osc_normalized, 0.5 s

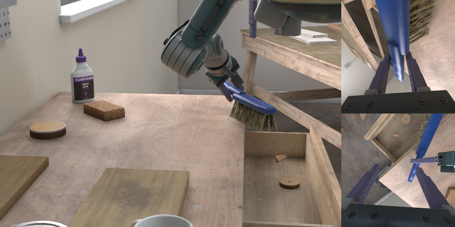R 295 -105 235, 0 0 -100, 0 100 0, 80. L 323 -23 71, 35 -66 -67, 19 75 -64, 32. Camera -856 972 449, 80 -53 -27, -55 -83 -1

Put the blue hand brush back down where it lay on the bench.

[0.000, 0.000, 0.000, 0.000, 0.000, 0.000, -1.00, -0.003, -0.004, 0.063, 0.000, 0.000, 0.000, 1.00]
